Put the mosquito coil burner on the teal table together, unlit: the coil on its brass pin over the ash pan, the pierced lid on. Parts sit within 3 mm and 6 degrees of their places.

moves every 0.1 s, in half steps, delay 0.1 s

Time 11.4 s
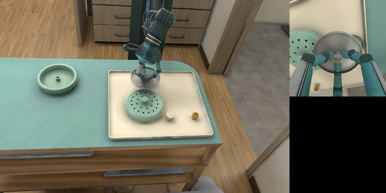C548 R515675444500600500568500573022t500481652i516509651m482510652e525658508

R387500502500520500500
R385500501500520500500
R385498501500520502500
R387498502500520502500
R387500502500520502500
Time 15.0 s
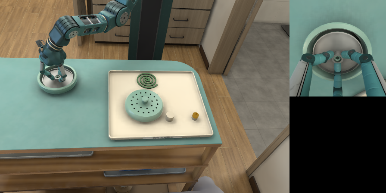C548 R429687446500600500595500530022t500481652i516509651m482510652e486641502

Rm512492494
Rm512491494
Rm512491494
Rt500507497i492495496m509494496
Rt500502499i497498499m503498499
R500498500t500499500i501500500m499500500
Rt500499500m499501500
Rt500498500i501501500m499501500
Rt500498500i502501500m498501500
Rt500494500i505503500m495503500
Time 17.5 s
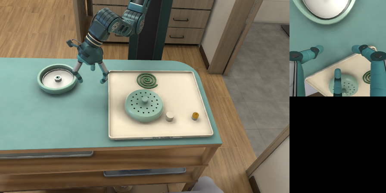C548 R470673435499600500582500557077t500453652i540523653m460523653e504648498

R612500469499476498500
R612500469500476498500
R610500469500478500500
R612500469500476500500
R612500469500476498500
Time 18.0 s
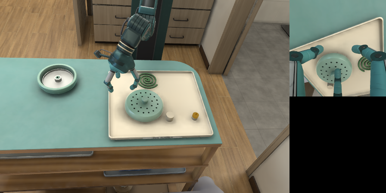C548 R498673427499600500569500573077t500453652i540523653m460523653e517649496

R612500469500476498500
R610500469498478500500
R612500469498476500500
R612498469500476500500
R612500469500476498500
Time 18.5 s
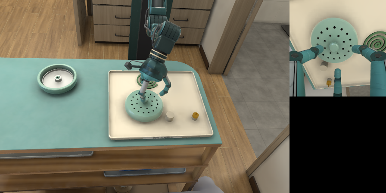C548 R527673419500600500551500586077t500453652i540523653m460523653e530646493

R612500469500478498500
R612500469498476500500
R612498469498476500500
R610502471499478498500
R604506471500478498500
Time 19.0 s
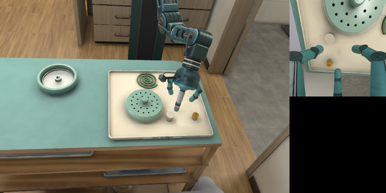C548 R559673410500600500531500595077t500453652i540523653m460523653e546636487

R581520478500482500500
R557530485498488500500
R529532492
R509522496
hold
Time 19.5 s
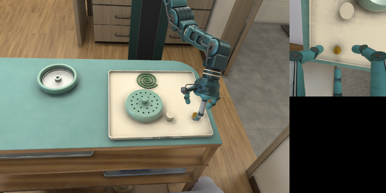C548 R572678407500600500522500598077t500453652i540523653m460523653e553631485

R498504500
hold
hold
R498508501t500503500i497499500m502499500
R498516501t500508500i493496500m507496500
R498528500t500512500i489494500m510494500
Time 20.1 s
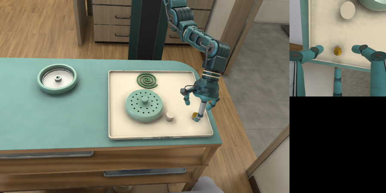C548 R572680407500600500522500598076t500453652i540523653m460523653e552631485

R500536500t500512500i489494500m511494500
R500534500t500512500i489494500m511494500
R500524500t500512500i489494500m511494500
R500510500t500512500i489494500m511494500
Rt500512500i489493500m511494500
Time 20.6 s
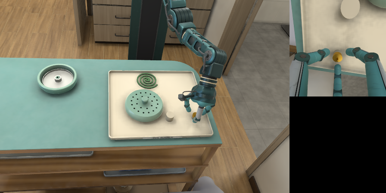C548 R572688407500600500522500598038t500473652i524514653m476514653e552632486

Rt500509500i492495499m508495499
Rt500504499i494496498m506497498
Rt500506497i491495495m510494495
Rt500508495i489493493m512493493
R500500500t500507496i492495495m509494495
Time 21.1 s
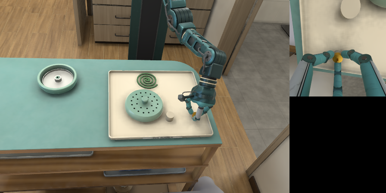C548 R572688407500600500522500598021t500481652i516509652m483510653e552632486

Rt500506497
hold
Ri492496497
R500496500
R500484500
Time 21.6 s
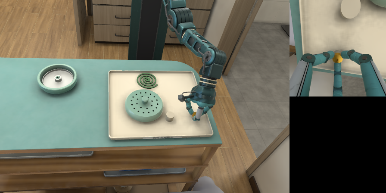C548 R572688407500600500522500598020t500482652i516509652m483510652e552632486

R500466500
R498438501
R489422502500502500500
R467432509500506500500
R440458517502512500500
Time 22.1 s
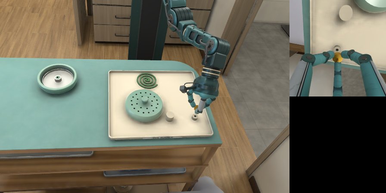C548 R569673407500600499524501597020t500482652i515509652m484509652e551632485

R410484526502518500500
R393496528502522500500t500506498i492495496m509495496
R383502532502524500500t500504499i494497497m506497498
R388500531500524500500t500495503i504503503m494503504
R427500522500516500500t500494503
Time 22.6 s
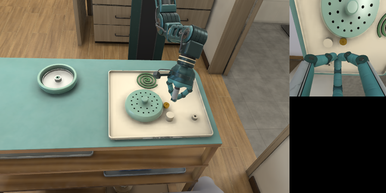C548 R543671414500600500542500591003t500488649i507504649m492504649e539642489

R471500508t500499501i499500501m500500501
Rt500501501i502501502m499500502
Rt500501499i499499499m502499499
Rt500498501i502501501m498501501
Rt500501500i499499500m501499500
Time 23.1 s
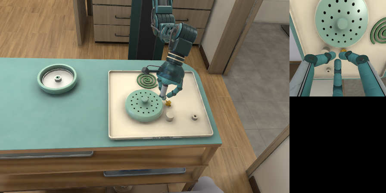C548 R540671415500600500544500590009t500486651i510506651m489506651e537643490

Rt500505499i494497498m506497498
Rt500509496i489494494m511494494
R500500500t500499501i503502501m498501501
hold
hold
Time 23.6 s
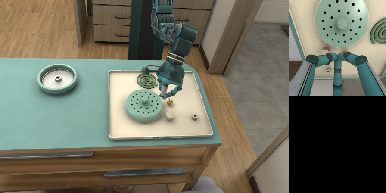C548 R540671415500600500544500590003t500489651i508505650m492505651e537642490

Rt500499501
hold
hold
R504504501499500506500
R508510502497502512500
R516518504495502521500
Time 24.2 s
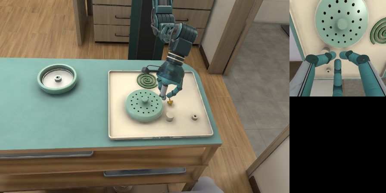C548 R540671415499600500544501590010t500486652i512507652m489507652e537643490

R520524503493502531500
R524528504491502537500
R524530504491504539500
R523532506491504537500
R521530505492504535500
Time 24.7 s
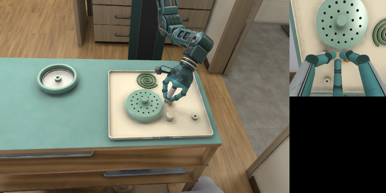C548 R544678416469595493543520588010t500487652i512507652m489507652e548645496

R516528504493502527500
R510526500494500517500
R504528501498500508500
R502526500
R500520502500500500500
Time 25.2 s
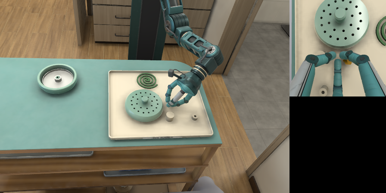C548 R547685417453588490540531586010t500487652i512507652m489507652e552645497

R501512504
R506506510
R509500513
R512500517
R514500518
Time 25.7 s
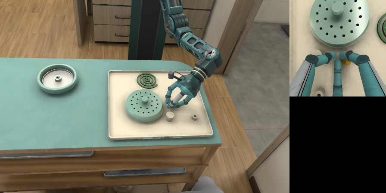C548 R548687419453588490540531586010t500487652i512507652m489507652e553647499

R516502518
R517500516
R517500516i500500501
R513500513
R510500511
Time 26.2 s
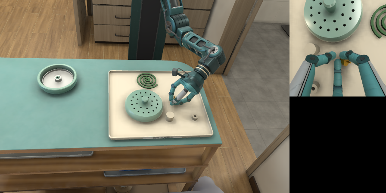C548 R552687423453588490540531586010t500487652i512507652m489507652e554648502

R505498505
R501492502
R500484500
R499470498
R497462497
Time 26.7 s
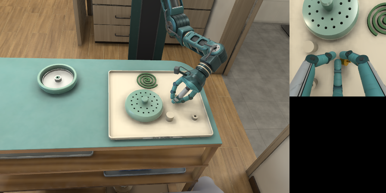C548 R553685424453588490540531586010t500486653i512507653m489507652e555648502

R498466501496498499500
R500474508491492496500
R502488519485486492500
R504496528480480489500
R504502534474478488500
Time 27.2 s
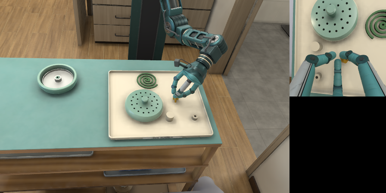C548 R553679426458589480535536586010t500486653i512507653m489507652e551655509

R504502536472476487500
R504504536472476487500
R504504536473474485500
R504504534475476486500
R503504530476478488500
